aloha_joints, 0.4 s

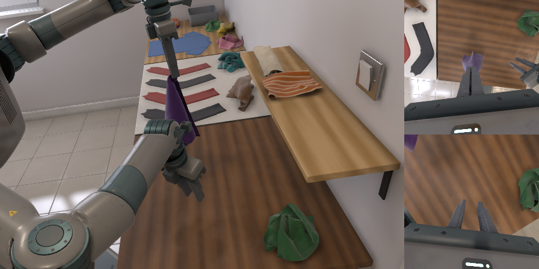R joints 75 40 -85 108 -107 74 19, 612 -134 872, 17 22 -96, 77 -64 -1, 32. L joints 104 30 -84 100 -81 101 86, 606 126 1131, 8 2 -100, 26 -97 0, 2. Torso joints 709. Base. Camera 643 -810 1528, 2 83 -56, 99 -10 -11
[1.810, 0.519, -1.458, 1.737, -1.413, 1.755, 1.496, 0.01, 1.307, 0.698, -1.485, 1.893, -1.875, 1.285, 0.330, 0.25, 0.709, 0.000, 0.000, 0.000]

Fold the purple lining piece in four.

[1.810, 0.519, -1.458, 1.737, -1.413, 1.755, 1.495, 0.04, 1.307, 0.698, -1.485, 1.893, -1.875, 1.285, 0.330, 0.25, 0.709, 0.000, 0.000, 0.000]
